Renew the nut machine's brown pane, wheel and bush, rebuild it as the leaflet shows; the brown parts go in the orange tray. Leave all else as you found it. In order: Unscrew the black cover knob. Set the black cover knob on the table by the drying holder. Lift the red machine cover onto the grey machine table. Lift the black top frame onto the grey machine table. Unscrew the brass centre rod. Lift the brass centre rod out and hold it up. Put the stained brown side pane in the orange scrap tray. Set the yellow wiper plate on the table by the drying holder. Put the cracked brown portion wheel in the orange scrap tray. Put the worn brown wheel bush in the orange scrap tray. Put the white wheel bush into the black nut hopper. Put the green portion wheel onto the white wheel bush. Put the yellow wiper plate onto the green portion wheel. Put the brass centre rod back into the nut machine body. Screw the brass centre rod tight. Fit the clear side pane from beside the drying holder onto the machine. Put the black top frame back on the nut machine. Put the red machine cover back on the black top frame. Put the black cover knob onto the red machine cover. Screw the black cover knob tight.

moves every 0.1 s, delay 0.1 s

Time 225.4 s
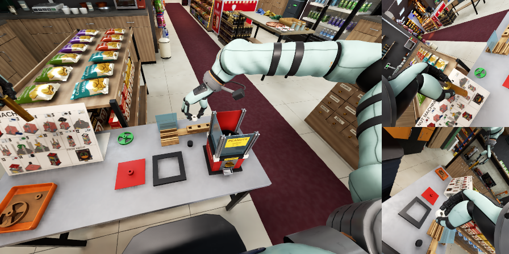C549 R503580333500600500401500487013t512525604i518553605m503550605e589527310 L377557325500600500494500400012t513475605i518448605m503451605e364525228 E488545

B501445499
B500450500
B500456500
B500462500
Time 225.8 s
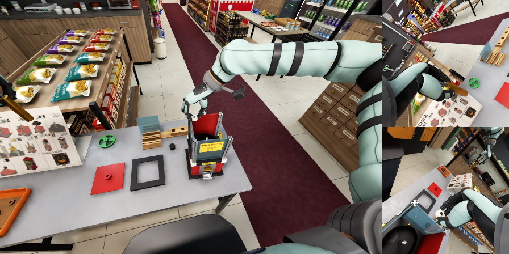C549 R503580333500600500401500487013t512525604i518553605m503550605e589527310 L377557325499600500494500400012t513475605i518448605m503451605e365525228 E488545

B500469500
B500476500
B500484500
Rt502511497 B500492500
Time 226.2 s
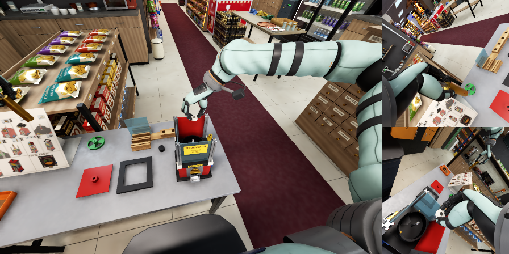C549 R503580333500600500401500487013t512525604i518553605m503550605e590527310 L377557325499600500494500400012t513475605i518448605m503451605e366525229 E488545

hold
hold
hold
hold
